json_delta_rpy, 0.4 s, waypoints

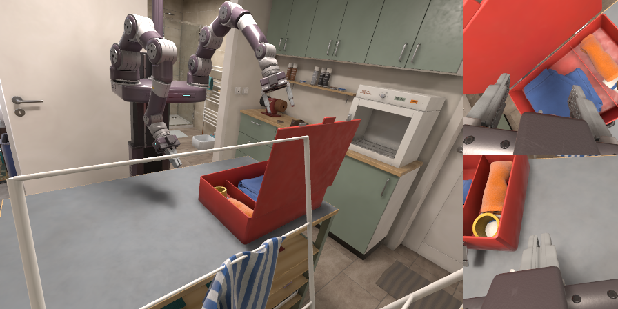R 426 -104 1029, 74 17 -65, 22 -98 0, 4. L 638 209 1311, 56 2 -83, -65 -61 -46, 79. Base. Camera 1220 -514 1462, -69 61 -38, 61 78 13

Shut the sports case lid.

{"right": {"position": {"x": -0.3, "y": -0.1, "z": 0.2}, "grip": 0.07}, "left": {"position": {"x": 45.8, "y": 26.6, "z": 18.6}, "rotation": {"roll": 13.6, "pitch": -7.5, "yaw": -13.5}, "grip": 0.81}, "base": {"forward": 0.0, "left": 0.1, "turn_left": 0.0}}
